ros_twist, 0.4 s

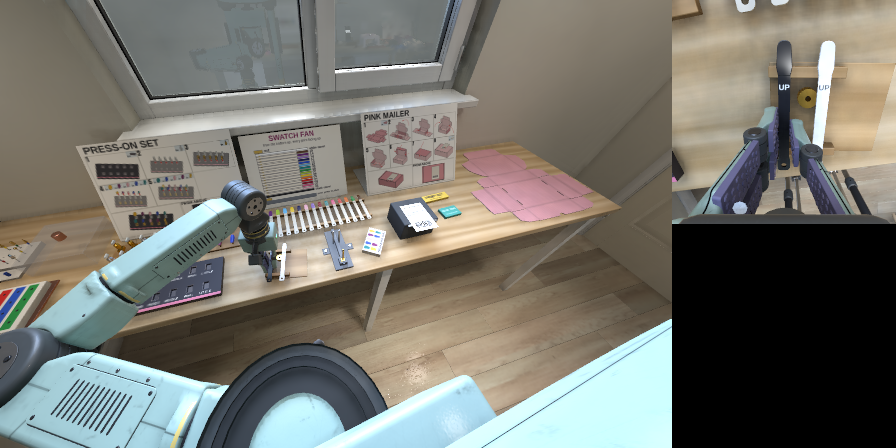R 631 27 31, 0 0 -100, -26 -97 0, 11. Base. Camera 230 -28 592, 63 -24 -74, -35 -94 0

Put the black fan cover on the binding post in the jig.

twist: {linear: {x: 0.000, y: 0.000, z: 0.009}, angular: {x: 0.00, y: 0.00, z: 0.00}}
gripper: {position: 0.007}
cmd_vel: {linear: {x: 0.000, y: 0.000}, angular: {z: 0.000}}
